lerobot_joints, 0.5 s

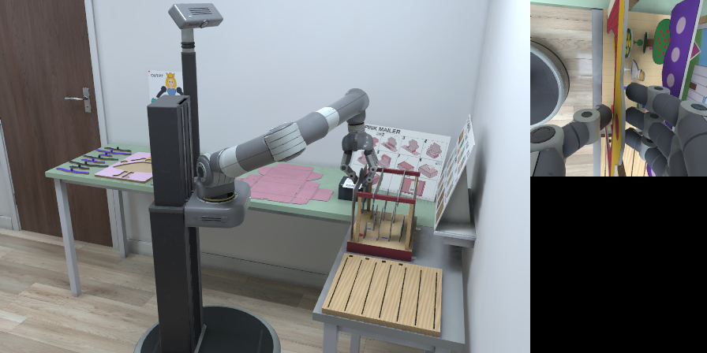R joints 49 64 103 106 -107 112 38, 577 83 227, 15 -3 -99, 96 -23 15, 13, tips 0 -20 175, 30 16 177, 0 17 178, -30 17 178. Torso joints 647. Base. Camera 389 -1636 858, -9 93 -35, 100 10 0
{"j1.pos": 48.9, "j2.pos": 64.4, "j3.pos": 103.5, "j4.pos": 105.6, "j5.pos": -106.7, "j6.pos": 112.2, "j7.pos": 37.6, "grip.pos": 9, "thumb_x.pos": 0.0, "thumb_y.pos": -19.8, "thumb_z.pos": 175.1, "index_x.pos": 30.3, "index_y.pos": 16.4, "index_z.pos": 177.5, "middle_x.pos": 0.0, "middle_y.pos": 17.0, "middle_z.pos": 177.9, "ring_x.pos": -30.3, "ring_y.pos": 16.9, "ring_z.pos": 177.7, "t1.pos": 646.5, "forward.pos": 0.0, "left.pos": 0.0, "turn_left.pos": 0.0}

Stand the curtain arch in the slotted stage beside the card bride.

{"j1.pos": 48.7, "j2.pos": 62.5, "j3.pos": 105.1, "j4.pos": 103.2, "j5.pos": -106.0, "j6.pos": 114.8, "j7.pos": 35.0, "grip.pos": 28, "thumb_x.pos": 0.0, "thumb_y.pos": -37.2, "thumb_z.pos": 175.5, "index_x.pos": 30.3, "index_y.pos": 33.4, "index_z.pos": 178.0, "middle_x.pos": 0.0, "middle_y.pos": 33.1, "middle_z.pos": 177.9, "ring_x.pos": -30.3, "ring_y.pos": 33.4, "ring_z.pos": 177.7, "t1.pos": 646.1, "forward.pos": 0.1, "left.pos": 0.0, "turn_left.pos": 0.0}
